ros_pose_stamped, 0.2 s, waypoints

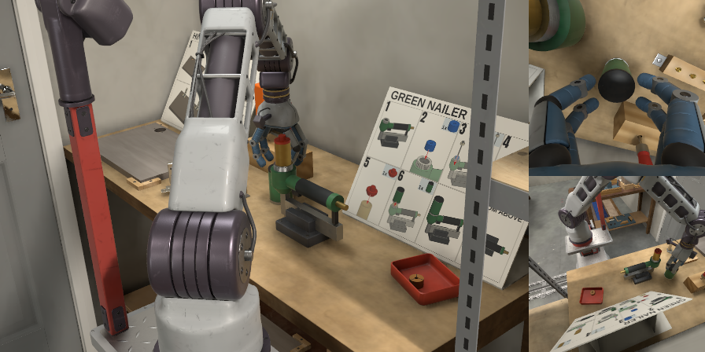R 772 453 102, 0 0 -100, -40 92 0, 54, tips 18 -35 147, 18 35 147, -18 35 147, -18 -35 146. Camera -124 -750 744, 53 74 -41, 80 -60 -6
pose: {position: {x: 0.7724, y: 0.4526, z: 0.1018}, orientation: {x: 0.205, y: -0.979, z: -0.001, w: 0.000}}
gripper: {position: 0.0536}
thumb: {thumb_x: 0.0184, thumb_y: -0.0348, thumb_z: 0.1466}
index: {index_x: 0.0184, index_y: 0.0348, index_z: 0.1466}
middle: {middle_x: -0.0184, middle_y: 0.0350, middle_z: 0.1466}
ring: {ring_x: -0.0184, ring_y: -0.0347, ring_z: 0.1464}

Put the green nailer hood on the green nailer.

pose: {position: {x: 0.7724, y: 0.4526, z: 0.0758}, orientation: {x: 0.205, y: -0.979, z: -0.001, w: 0.000}}
gripper: {position: 0.0453}
thumb: {thumb_x: 0.0184, thumb_y: -0.0338, thumb_z: 0.1466}
index: {index_x: 0.0184, index_y: 0.0328, index_z: 0.1466}
middle: {middle_x: -0.0184, middle_y: 0.0330, middle_z: 0.1466}
ring: {ring_x: -0.0184, ring_y: -0.0337, ring_z: 0.1464}
